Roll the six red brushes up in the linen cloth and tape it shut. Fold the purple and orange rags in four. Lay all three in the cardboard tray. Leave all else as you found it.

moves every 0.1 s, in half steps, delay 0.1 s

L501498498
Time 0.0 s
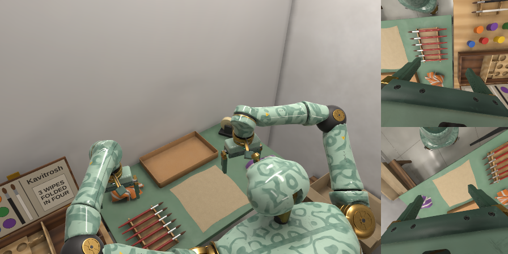C540 R542702433500600500405500470110e614656441 L440705400500600499405500469110e443654328

B501497505
R501498498 B505490519
L502500501 B510480536
B514472550
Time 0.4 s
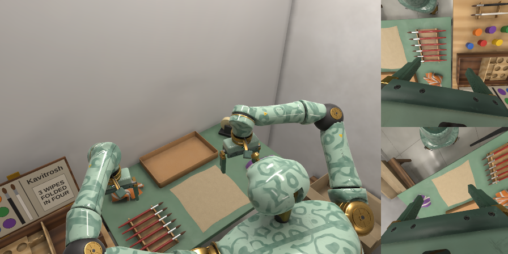C540 R540701434500600500407500464110e611656447 L440705396500600500407500463110e447654324

B517468560
B518467563
B517468560
B514472551
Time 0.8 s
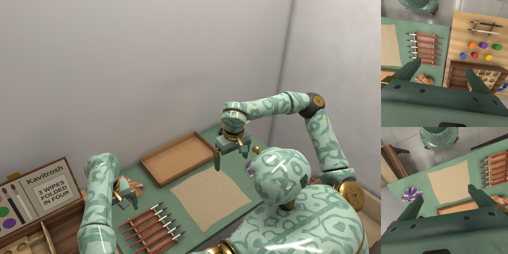C540 R533701439500600500415500448110e601656464 L441706383501600500415500447110e461654314

B510479537
B505490519
hold
hold
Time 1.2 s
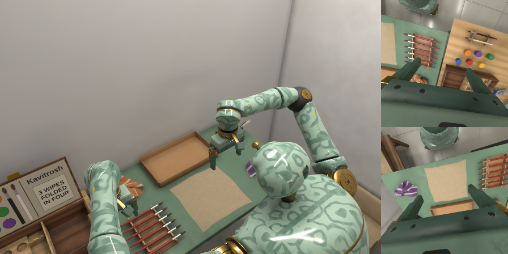C540 R530701440500600500419500442110e596656470 L442705378501600500419500441110e467654310

hold
hold
hold
hold
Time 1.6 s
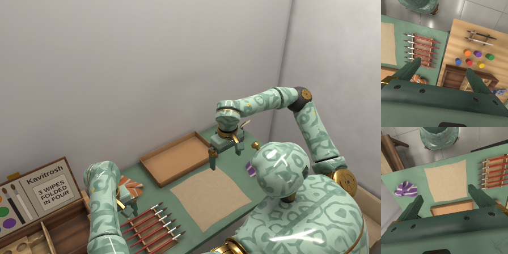C540 R530701441500600500419500442110e596656470 L442705378501600499419500441110e467654311

hold
R501500498
R501500494496502503500
R499500488492502503500e505500503
R498498486487502502500e506498501
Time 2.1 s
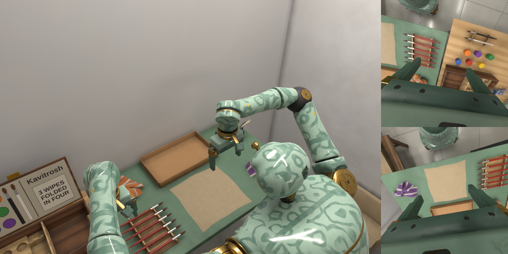C540 R530702440499600498418498443110e596656470 L442705378501600500419500441110e467654311

R497498480484504505500e509502505
R495498475480506508500e509502505
R493496469476508508500e512502506
R493492462471512508500e514504507
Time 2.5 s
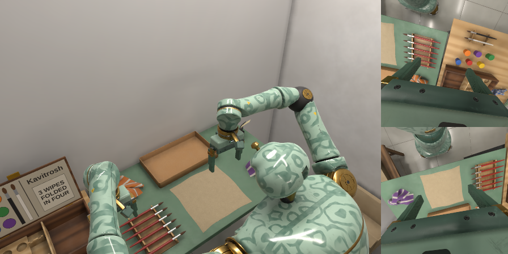C540 R529701435495599485416487446110e598656471 L442706378501600499419500441110e467654311

R491486457466514509500e517508511
R489480456461516509500e519508512
R486472454457520509500e521506511
R483462450452526509500e521508511
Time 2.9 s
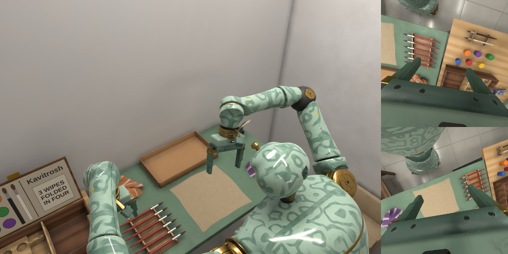C540 R526698426486591461413470462110e602657473 L442705378501600500419500441110e467654311

R479452450446530508500e525510513
R475442458443534506500e525510513
R470430466437538503500e529510513
R466420478432542501500e529512513
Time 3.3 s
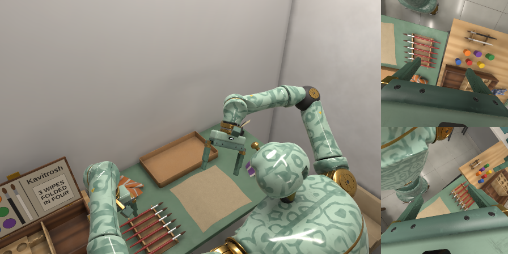C540 R521687416469568434409458499110e607659476 L442705378501600500419500441110e467654311

R461412493428546499500e531514514
R457406514424550494500e529514513
R456406536420554490500e536516514
R456412558417556486500e536518514
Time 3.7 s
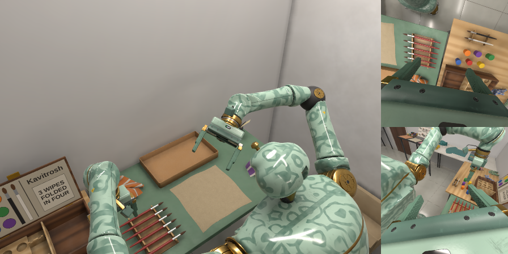C540 R512668416444530423417475550110e613661478 L442705378501600500419500441110e467654311

R456422583414558482500e535516511
R459438605412560479500e535518511
R466460622409562475500e535520511
R475486638407562472500e534518509
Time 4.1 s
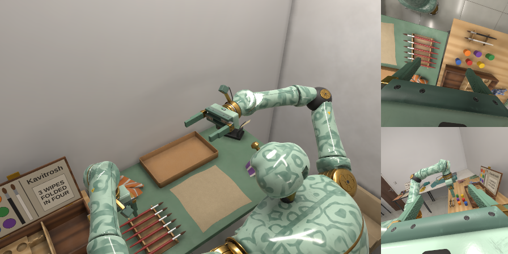C540 R503653435416497446448530580110e621664480 L442705378501600500419500441110e467654311

R488516645408560468500
R503544646409560466500
R519568636411560463500e537522508
R534590624410558460500e534518504
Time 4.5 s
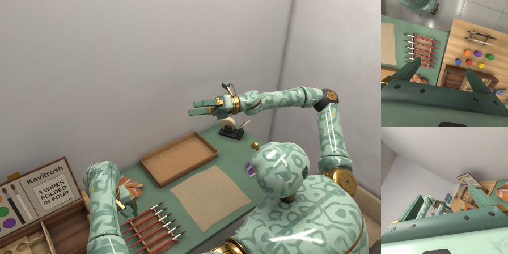C540 R501659466400499492495586551110e628668481 L442705378501600500419500441110e467654311

R549610605414556457500e530516502
R563624583418554455500e531514501
R577628556423550453500e530514500
R589626533427546453500e530516500
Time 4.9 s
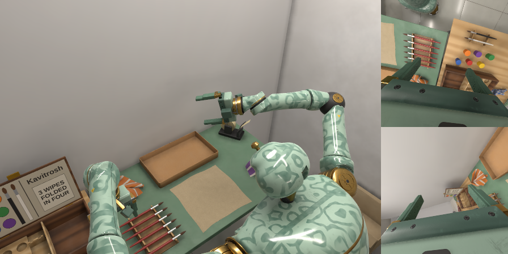C540 R513683487409535521533593485110e636672482 L442706378501600500419500441110e467655311

R597620512433542451500e528514499
R603612493438538450500e526512498
R608598480444534448500e522512498
R608582471453528448500e522512498
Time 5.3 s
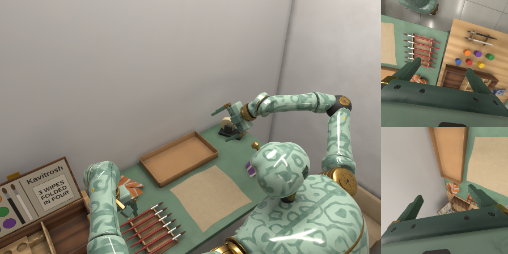C540 R534708489436574519548558434110e642675482 L442705378501600500419500441110e467654311

R603564471462520451500e519514499
R597548474471514456500e517512498
R587536480480508460500e517510498
R579524487487502464500e510508498
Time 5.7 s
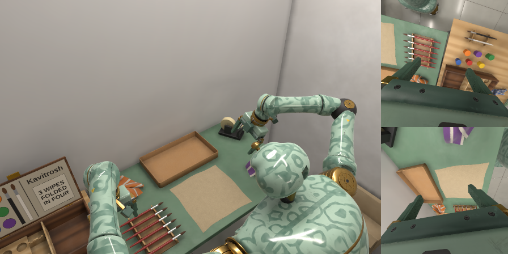C540 R556721483466594504550522416110e647678481 L442706378501600500419500441110e467654311

R572516492493498467500e510506498
R562510498497498471500e507506499
R552506500499496477500e507506499
R544504503500494482500e508504497
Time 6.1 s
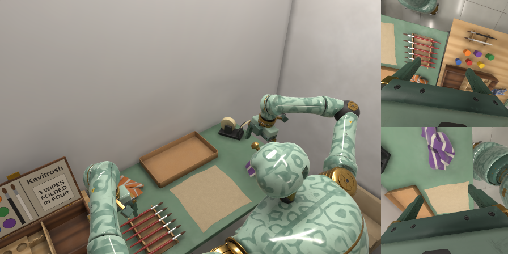C540 R570724482487599499554506416110e649680481 L442705378501600500419500441110e467654311

R537502506501496485500e504508500
R529500504502496488500
R521500504501496489500
R514500503
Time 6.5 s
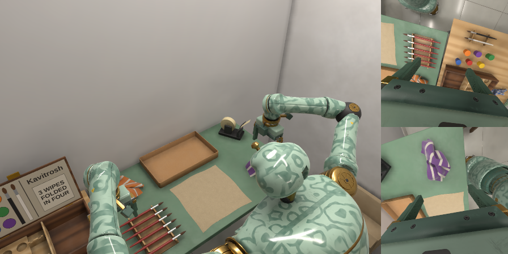C540 R578725483497600500557501418110e651681480 L442705378501600499419500441110e467654311

R508500502
R504500500501500498500
hold
hold
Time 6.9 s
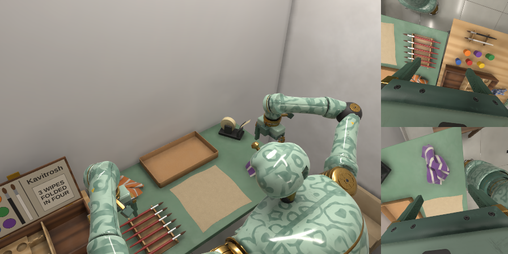C540 R579725484500600500558500418110e651681480 L442705378500600499419500441110e467654311

hold
L497500496
L492502489503500499500
L483506480506500497500
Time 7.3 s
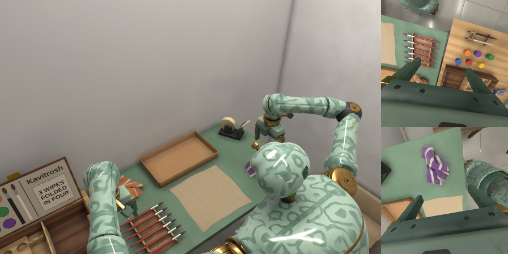C540 R579725484500600500558500418110e651681480 L442706378501600500419500441110e467655309

L475512474509500496500e496528469
L468520465512500495500e496536464
L466528462514502494500e493550458
L467538465516506490500e487562460
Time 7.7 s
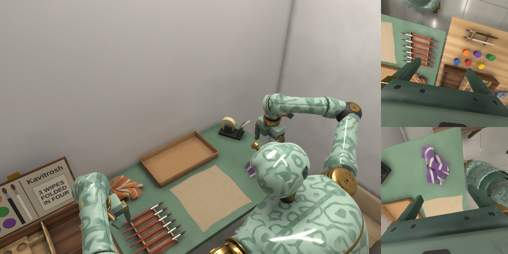C540 R579725484500600500558500418110e651681480 L436709371505600508419508442110e466664301

L468552470517510489500e483574464
L472564481517514489500e478584473
L478574495517520489500e474590484
L486582513517526489500e470594500
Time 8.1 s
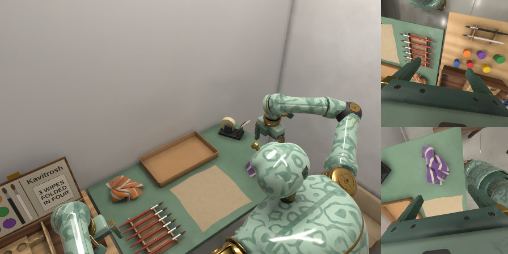C540 R579725484500600500558500418110e651681480 L430722366514597521415523452110e461682295

L498586535518532491500e465598520
L508584558517540493500e461592536
L517576579515546497500e459582557
L526568593513550500500e461572574
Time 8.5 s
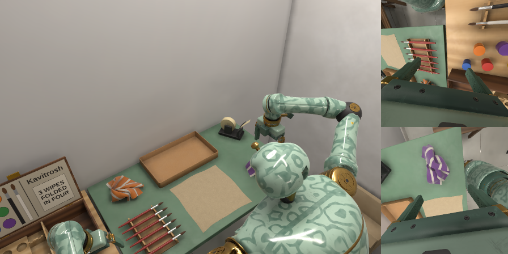C540 R579725484500600500558500418110e651681480 L430740376528592527408534480110e453702303

L534552603511556506500e463550589
L538538608508558511500e466530600
L540522609507560517500e471510602
L539510602505558521500e479494602
